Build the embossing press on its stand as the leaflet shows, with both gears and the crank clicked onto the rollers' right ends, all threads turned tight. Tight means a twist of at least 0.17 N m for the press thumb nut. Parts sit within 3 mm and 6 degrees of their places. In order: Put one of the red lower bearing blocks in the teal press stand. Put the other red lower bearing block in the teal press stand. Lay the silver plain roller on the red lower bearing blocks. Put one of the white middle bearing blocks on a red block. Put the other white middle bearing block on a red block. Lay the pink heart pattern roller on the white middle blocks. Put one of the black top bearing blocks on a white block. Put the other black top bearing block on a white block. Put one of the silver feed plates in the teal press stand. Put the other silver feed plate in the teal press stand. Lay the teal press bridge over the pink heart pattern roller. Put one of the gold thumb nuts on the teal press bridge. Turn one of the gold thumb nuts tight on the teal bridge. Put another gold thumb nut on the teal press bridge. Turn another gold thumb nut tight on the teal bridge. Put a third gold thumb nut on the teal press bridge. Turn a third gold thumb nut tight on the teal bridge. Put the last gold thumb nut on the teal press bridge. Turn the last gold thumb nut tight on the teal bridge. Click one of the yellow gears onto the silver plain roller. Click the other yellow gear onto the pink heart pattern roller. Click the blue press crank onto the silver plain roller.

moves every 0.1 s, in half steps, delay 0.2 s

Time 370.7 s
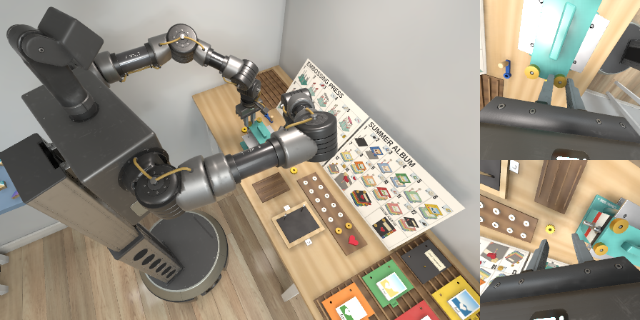C557 R546721398500600500412500547046e545622345 L506721441500600500412500453024e450625447

hold
hold
hold
L499500498500546500500e502500499
L499500498500584500500
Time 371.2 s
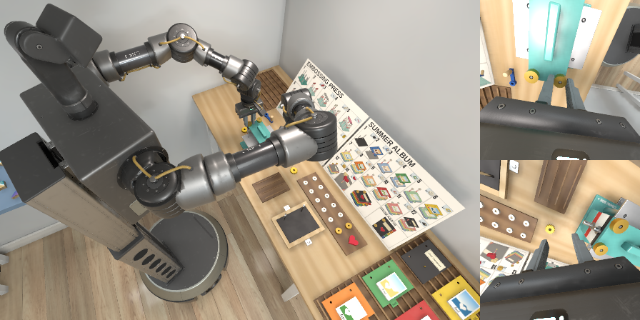C557 R546721398500600500412500547046e545623345 L506721441500600500409500459024e450624447

L498500501500568500500
L498500501500528500500
hold
hold
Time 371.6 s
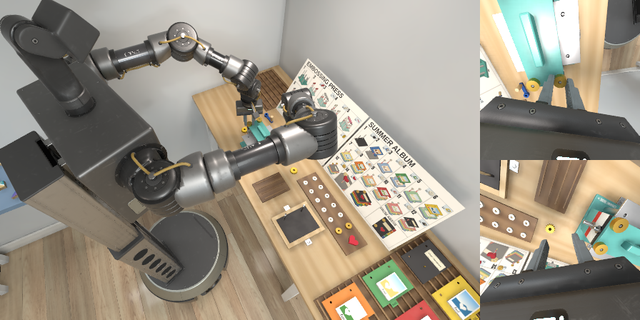C557 R546721398500600500412500547046e545622345 L506721441500600500400500498023e450623447

hold
L499500498500540500500
L499500498500572500500
L497500500501560502500
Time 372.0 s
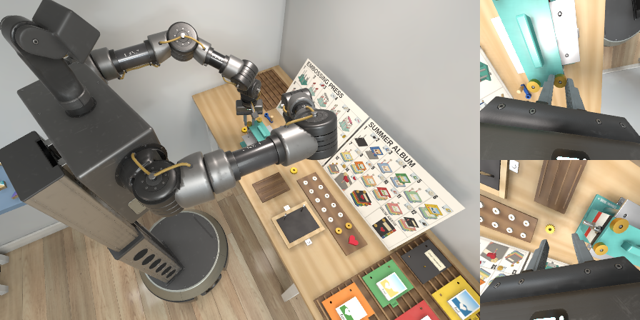C557 R546721398500600500412500547046e545622345 L506721441500600500401500515024e451622446

L498500501501526502500
L498500501500506500500
hold
hold
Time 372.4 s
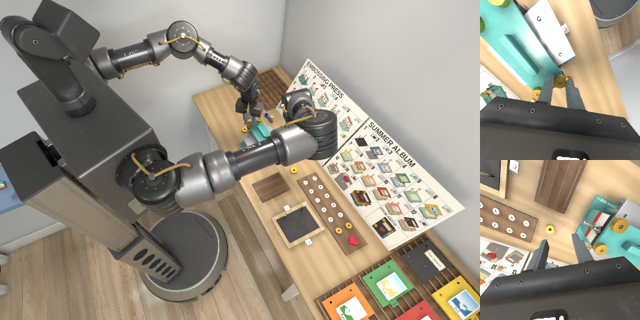C557 R546721398500600500412500547046e545622345 L506722441500600500406500533024e451620445

L498500501500500500510
L498500501500500500508
hold
hold
hold
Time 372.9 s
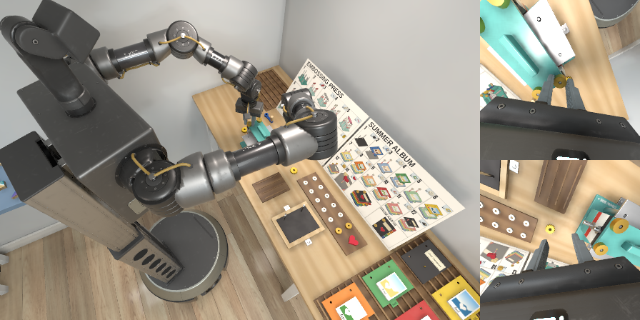C557 R546721398500600500412500547046e545622345 L506722441500600500406500533032e451620445

hold
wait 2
R504502495502492499500 L499486498
R507504490503482498500 L499474498
R511508484505462496500 L500470500
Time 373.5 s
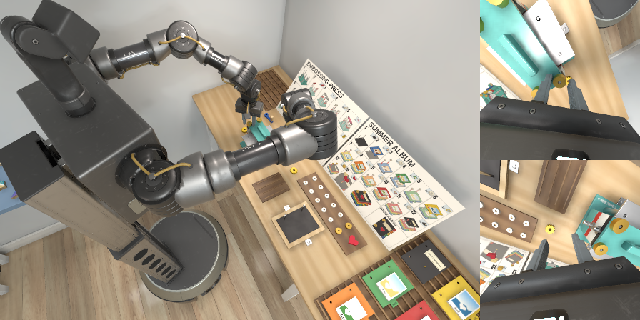C557 R546721398500600500412500547046e545622345 L506722441500600500406500533032e451619445

R511510484508442494500 L500476500
R509512486508424491500 L500486500
R509512488509414488500
R507514490508410484500
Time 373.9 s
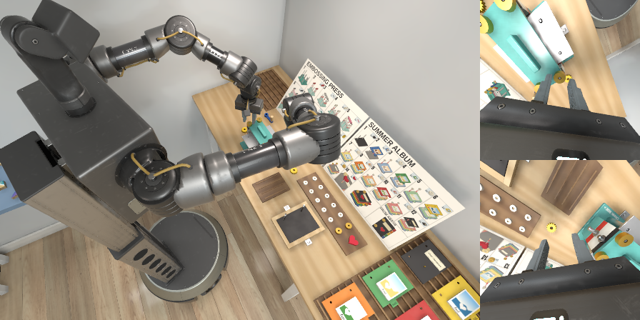C557 R548723395503600505401502517046e547621340 L506716441500600500406500533032e450616446

R507514490507408482500
R507516492505408481500e511518462
R507516492506410478500e510524460
R508520494505410476500e508522464
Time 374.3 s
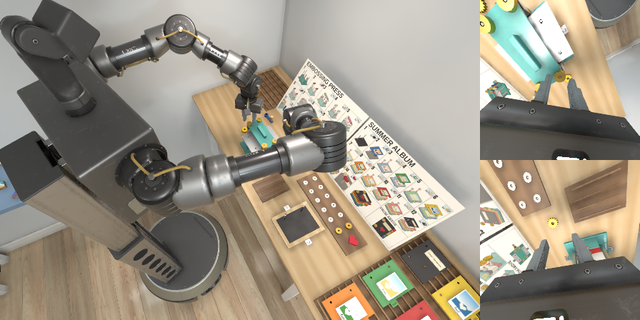C557 R549726393508599513412514455046e548622333 L506716441500600500406500533032e450616446

R509518496503412475500e506522465
R509518498501412472500 Le502494499
R507518500500412470500e503524470
R507516502497412467500e502524473
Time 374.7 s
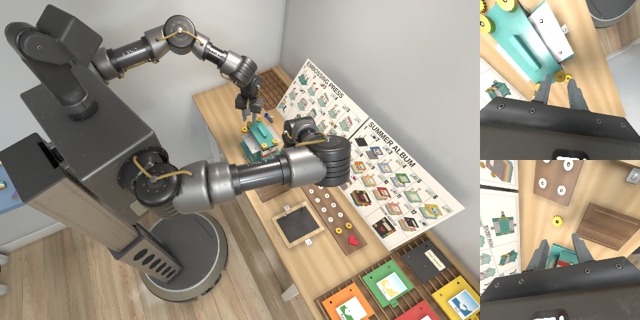C557 R551730392514596523458527413046e550627327 L506716441500600500406500533032e450617446

R506526498496414465500e503534470
R509516506498412464500e499520476
R507524502495416464500e499530476 Le501506502
R506520508495420461500e499528478
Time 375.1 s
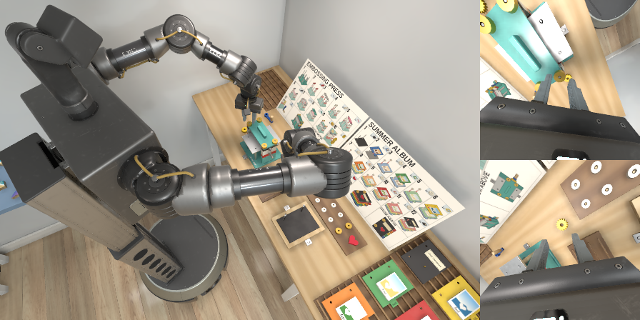C557 R553734393519593532523527407046e550631321 L506716441500600500406500533032e451615445

R505520506495426461500e499524486
R506514508495438466500e499522486
R505516506495450474500e499524488
R506512508497468482500e496516495
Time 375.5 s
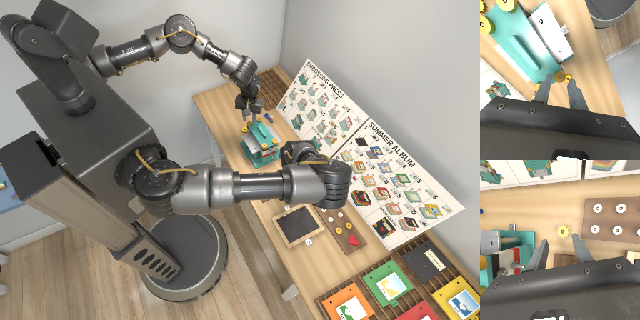C557 R554738394524589540574511433046e550637318 L506716441500600500406500533032e450616446

R505512506499480488500
R502508506
hold
R500498500500500500500
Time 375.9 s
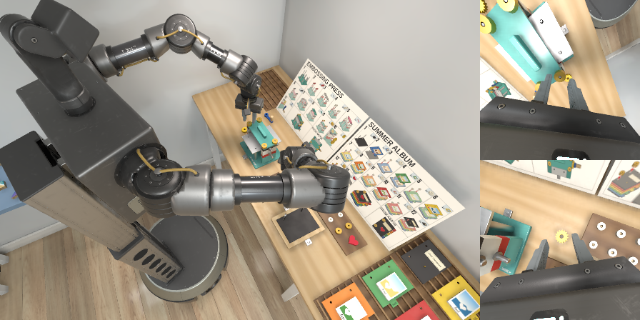C557 R555740395525587543587500450046e549639318 L506716441500600500406500533032e451616446

R500498500
hold
hold
R501508502
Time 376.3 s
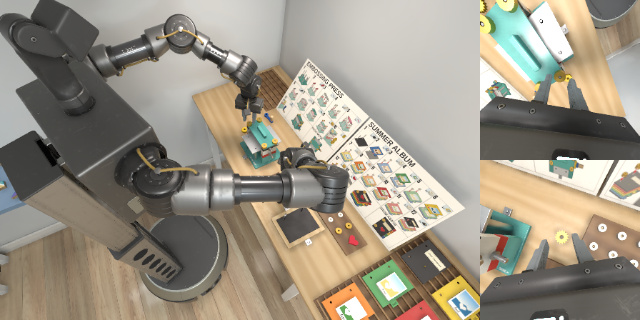C557 R555741395525587543587500450046e549639318 L506716441500600500406500533032e451616446

R504520505
R504536509
R507546512
R507550512
R506542511
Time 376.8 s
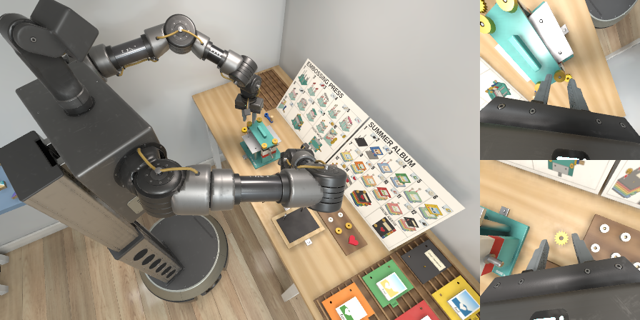C557 R556746397525587543587500450046e548644321 L506716441500600500406500533032e451616446

R505530506
R502516503
R498508501
R500502500
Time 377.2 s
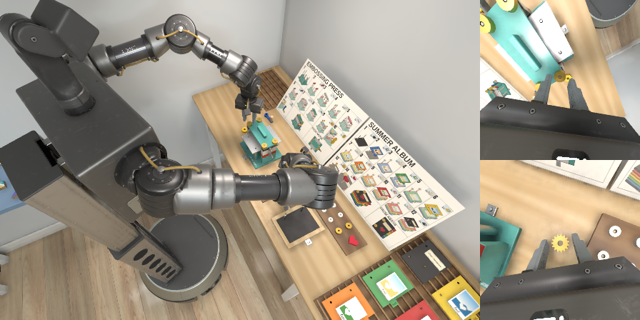C557 R557754399525587543587500450046e547649324 L506716441500600500406500533032e451616446

hold
R500498500500500500460
R500498500500500500460
R500500500500500500460
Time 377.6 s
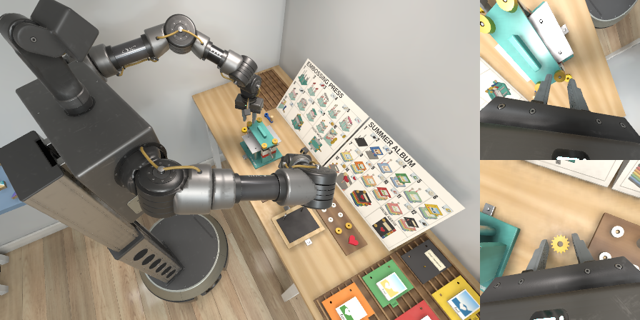C557 R557754399525587543587500450043e546649324 L506716441500600500406500533032e451616446

R500500500500500500464
hold
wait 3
R500488500
R498474501502504503500
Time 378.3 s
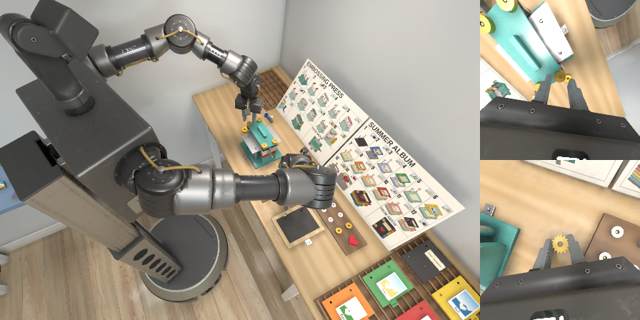C557 R557754399525587543587500450030e546649324 L506716441500600500406500533032e451616446

R498464501511516514500
R493460500520530530500
R491460502526544543500e506492452
R487462503528552554500e505498451
